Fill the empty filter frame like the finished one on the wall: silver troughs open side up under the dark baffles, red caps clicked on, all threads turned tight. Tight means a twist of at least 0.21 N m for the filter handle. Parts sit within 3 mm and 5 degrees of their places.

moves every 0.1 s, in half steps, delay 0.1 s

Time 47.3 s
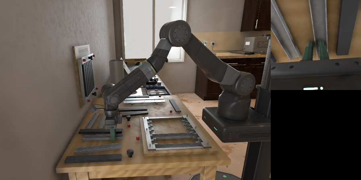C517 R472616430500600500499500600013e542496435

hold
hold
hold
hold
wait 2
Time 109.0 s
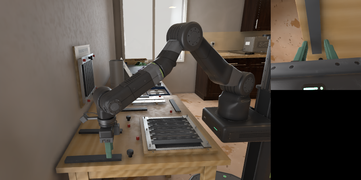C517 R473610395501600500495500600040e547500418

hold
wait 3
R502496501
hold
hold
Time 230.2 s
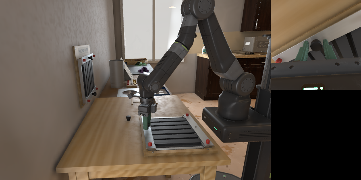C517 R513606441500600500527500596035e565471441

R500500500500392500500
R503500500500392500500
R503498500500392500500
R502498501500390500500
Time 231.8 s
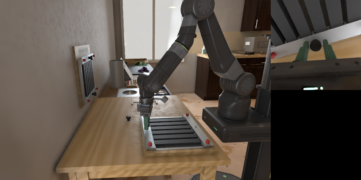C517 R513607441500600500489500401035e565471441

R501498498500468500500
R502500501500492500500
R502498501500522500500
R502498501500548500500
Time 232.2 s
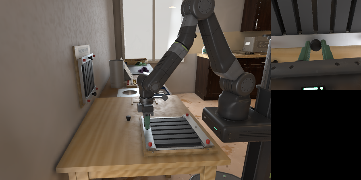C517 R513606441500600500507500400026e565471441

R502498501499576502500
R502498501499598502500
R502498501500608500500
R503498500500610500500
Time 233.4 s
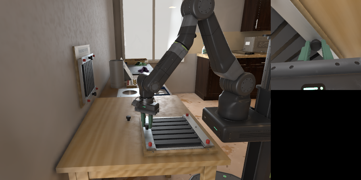C517 R513607441500600500421500561026e565471441

R500498500500610503500
R500498500500608503500
R500498500500608503500
R500498500502610501500
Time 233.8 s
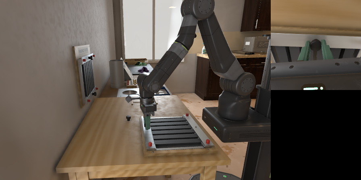C517 R513607441500600500492500600026e565471441

R500498500500610500500
R500498500500608500500
R500498500502608501500
R500498500502608501500
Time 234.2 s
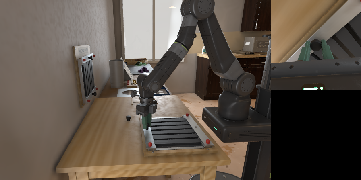C517 R513607441500600500569500573026e565471441

R502498501500610500500
R502498501500610500500
R502498501500608500500
R502498501500608500500
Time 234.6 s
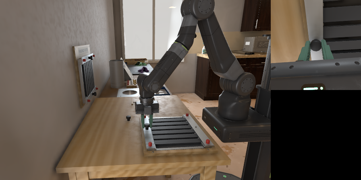C517 R513607441500600500600500498026e565471441

R502498501500610500500
R502498501500606500500
R502498501500586500500
R502498501500562500500
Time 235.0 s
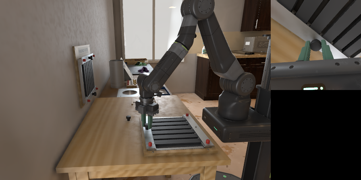C517 R513607441500600500568500427026e565471441

R502498501500532500500
R502498501500510500500
hold
hold
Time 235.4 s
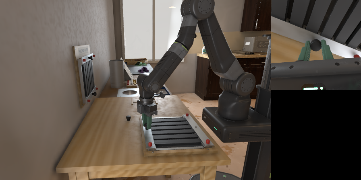C517 R513607441500600500551500414026e565471441

R502498501500500500510
R502498501500500500509
hold
hold
R503498500500496500500
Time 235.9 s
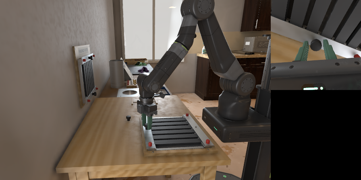C517 R513607441500600500551500414035e565471441

R503498500500478500500
R502498501500454500500
R502500501500428500500
R502500501500408500500
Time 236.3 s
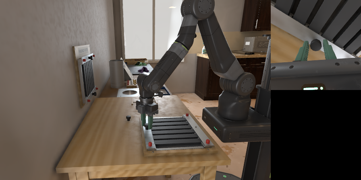C517 R513607441500600500571500429035e565471441

R503498500500400500500
R503498500500400500500
R502498501500398500500
R500500500500398500500
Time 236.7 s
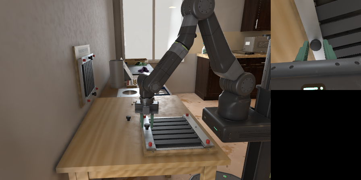C517 R513607441500600501600500497035e565471441

R500500500500398500500
R502498501500398500500
R502498501500398500500
R502498501500400500500
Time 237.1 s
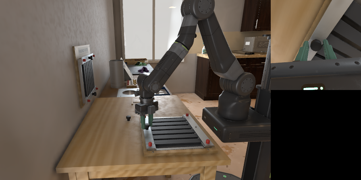C517 R513607441500600500573500569035e565471441

R502500501500400500500
R502498501500398500500
R503498500501398498500
R503498500501398498500
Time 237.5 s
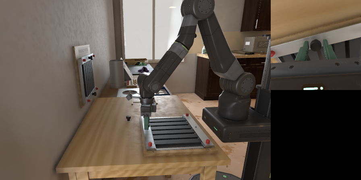C517 R513607441500600500504500600035e565471441

R502500501500398500500
R502500501500398500500
R502498501500398500500
R502498501500398500500
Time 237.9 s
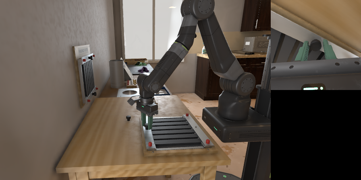C517 R513607441500600500432500573035e565471441

R502498501500400500500
R503498500500400500500
R501498498500398500500
R500500500500398500500
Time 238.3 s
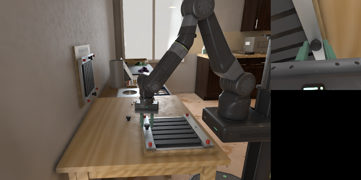C517 R513606441500600500400500505035e565471441

R502500501500398500500
R502498501500398500500
R502498501500398500500
R502498501500398500500
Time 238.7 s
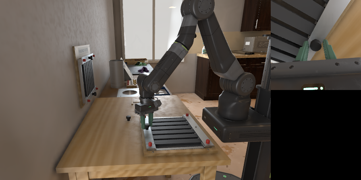C517 R513607441500600500426500433035e565471441

R502498501500398500500
R502498501500402500465
R503500500500420500500
R503500500500444500500
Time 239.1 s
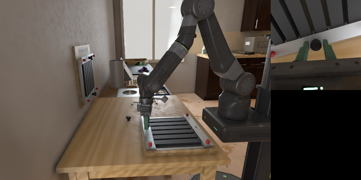C517 R513607441500600501491501400035e565471441

R502498501500470500500
R502498501499494502500
R500498500499522502500
R500498500500548500500
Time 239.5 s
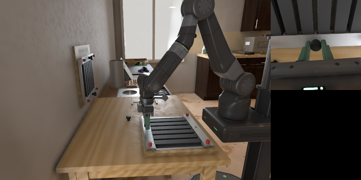C517 R513607441500600501507501400026e565471441

R500498500500576500500
R500498500499598502500
R500498500499608502500
R500498500499610502500
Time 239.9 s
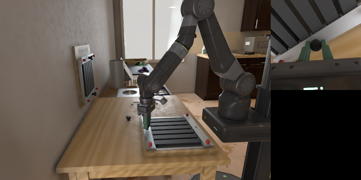C517 R513607441500600500448501415026e565471441

R500498500499610502500
R500498500499610502500
R500498500499610502500
R500498500500608503500
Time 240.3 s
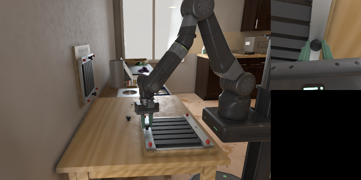C517 R513607441500600500402500482026e565471441

R500498500500608503500
R500498500499610502500
R500498500500610503500
R500498500502608501500
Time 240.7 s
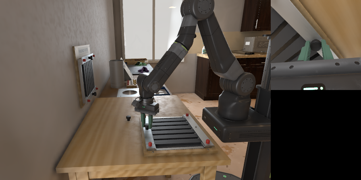C517 R513607441500600500421500561026e565471441

R500498500502608501500
R500498500500610503500
R500498500500610503500
R500498500502608501500
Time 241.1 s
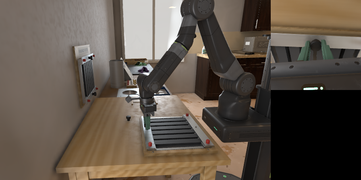C517 R513607441500600500492500600026e564471441

R502496501502608501500
R500496500502610501500
R500496500500610500500
R500496500500610500500
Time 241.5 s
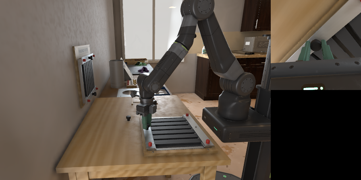C517 R513607441500600500569500573026e565471441

R500496500500608500500
R500496500502608501500
R500496500502610501500
R500496500500610500500
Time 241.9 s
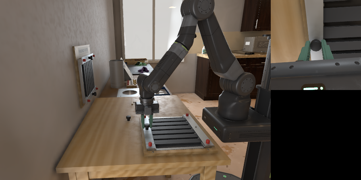C517 R513607441500600500600500498026e565471441

R500496500499608502500
R500496500499604502500
R500496500499586502500
R500496500499562502500
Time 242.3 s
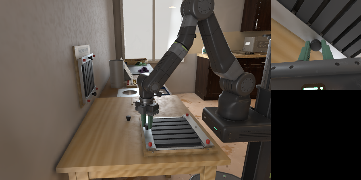C517 R513607441500600500569500427026e565471441

R500496500500534500500
hold
hold
R500496500500500503510
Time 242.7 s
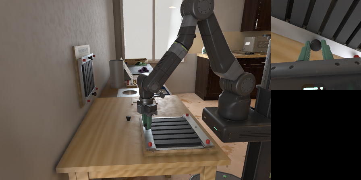C517 R513607441501600500551500414026e564472441

R500496500500500503509
hold
R503498500500498500500
R504500501500494500500
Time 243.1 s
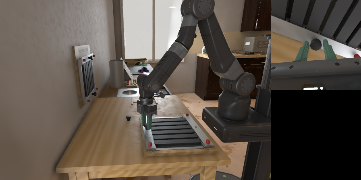C517 R512607441500600500551500414035e565471441

R503500503500476500500
R502498501500452500500
R502498501500424500500
R502500501500402500500
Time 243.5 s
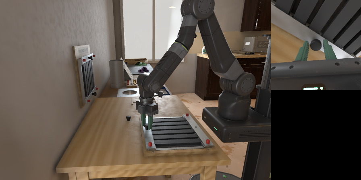C517 R513607441500600500572500431035e565471441

R502500501500394500500
R502498501500392500500
R503498500500390500500
R503498500500390500500
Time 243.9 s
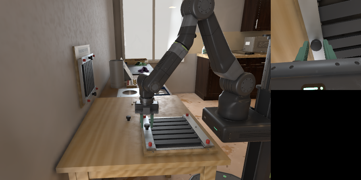C517 R513607441500600500600500505035e565471441

R502498501500392500500
R502498501500392500500
R500500500500392500500
R500500500500392500500
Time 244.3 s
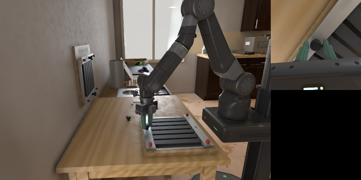C517 R513607441500600500564500577035e565471441

R502498501500390500500
R503498500500390500500
R503498500500392500500
R502500501500392500500
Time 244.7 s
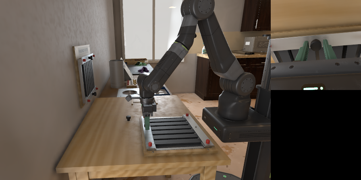C517 R513607441500600500485500599035e565471441

R502498501500392500500
R502498501502390501500
R502498501502390501500
R502500501500392500500
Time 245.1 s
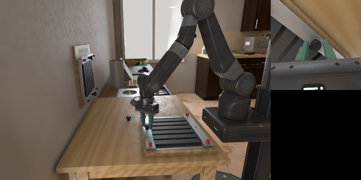C517 R513607441500600500417500555035e565471441

R502500501500392500500
R502498501500392500500
R503498500500390500500
R503498500500390500500
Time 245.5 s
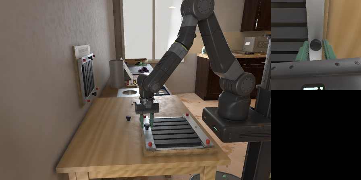C517 R513607441500600500403500476035e565471441

R502498501500392500500
R500498500500392500500
R500500500500392500500
R502500501500394500465
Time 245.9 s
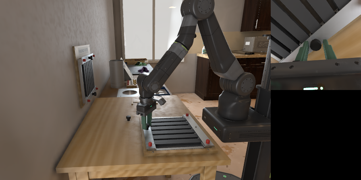C517 R513607441500600500453500412035e565471441

R502498501500414500500
R503498500500438500500
R503498500499468502500
R503498500499494502500
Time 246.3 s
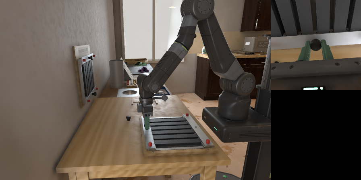C517 R513607441500600500509500400026e565471441

R502498501500522500500
R502498501500548500500
R503498500500578500500
R503498500500598500500
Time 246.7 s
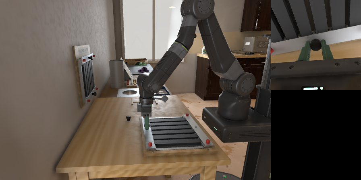C517 R513607441500600500484500401026e565471441

R503498500500606500500
R503498500500610500500
R503498500500610500500
R503498500500608500500
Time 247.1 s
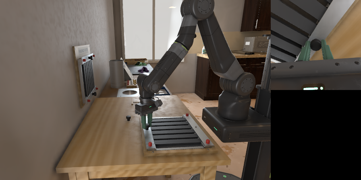C517 R513607441500600500417500444026e565471441

R501498498500608500500
R501498498500610500500
R501498498500610500500
R501498498500608500500
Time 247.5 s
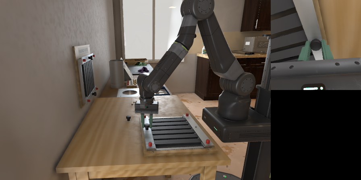C517 R513607441500600500403500524026e565471441

R500498500500608500500
R500498500499610502500
R500498500500610503500
R500498500502610501500
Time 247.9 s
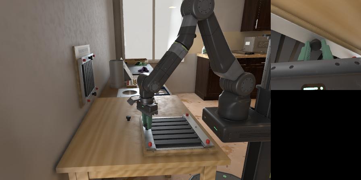C517 R513607441500600500452500588026e565471441

R500498500500608500500
R500498500502608501500
R500498500502610501500
R500498500502610501500
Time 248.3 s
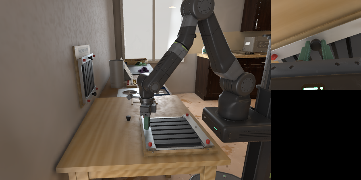C517 R513607441500600500533500594026e565471441

R500498500502608501500
R500498500502608501500
R500498500500608500500
R502498501500610500500
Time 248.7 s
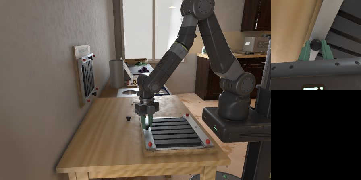C517 R513607441500600500592500539026e565471441

R502498501500610500500
R502498501500608500500
R502498501500608500500
R502496501500606500500
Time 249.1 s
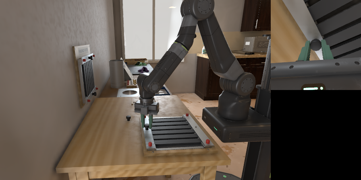C517 R513607441500600500591500458026e565471441

R502496501500586500500
R502496501500562500500
R502496501500534500500
hold
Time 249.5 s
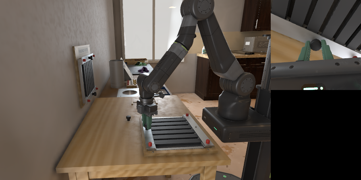C517 R513607441500600500552500415026e565471441

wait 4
R503494503
hold
hold
hold
R502494501500500500510
R502494501500500500509
hold
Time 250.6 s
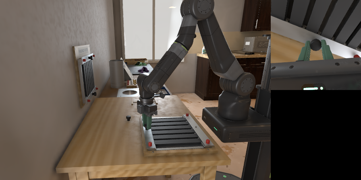C517 R513607441500600500551500414026e565471441

hold
R503496500
hold
R502502501500488500500
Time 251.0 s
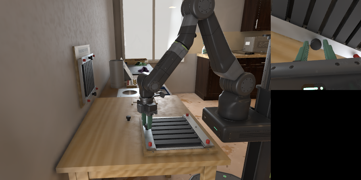C517 R513606441500600500551500414035e565471441

R502500501500466500500
R502498501500440500500
R503498500500414500500
R503500500500400500500
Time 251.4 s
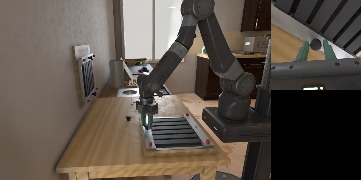C517 R513606441500600500571500430035e565471441

R502500501500396500500
R502498501500394500500
R502498501500394500500
R502498501500396500500
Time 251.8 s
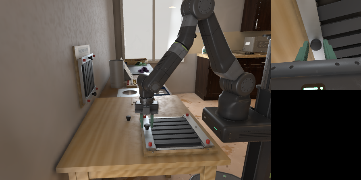C517 R513607441500600500600500501035e565471441

R502498501500396500500
R502498501500394500500
R502498501500394500500
R503500500500394500500
